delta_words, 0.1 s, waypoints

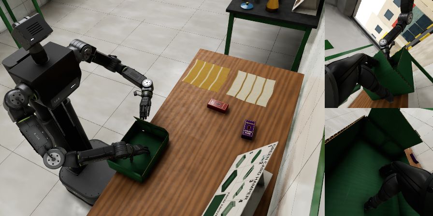R -215 1260 763, 0 100 -1, 74 1 67, 81, tips 13 -10 103, 18 90 104, 4 89 105, -10 90 102, -24 88 85. L -191 1183 974, -5 73 -68, 5 68 73, 81, tips 13 11 103, 18 -92 103, 3 -90 105, -10 -90 102, -23 -87 86. Base. Camera 2075, -5 75 66, 100 7 0

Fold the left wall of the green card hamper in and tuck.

R left 1 down 3 tipleft 1t500500500m501496501r500500500l500500500 L left 2 down 2 near 18 tipaway 7 cw 2 tipright 1t500500500i501499500m500500500r500500500l500499499 B500500500
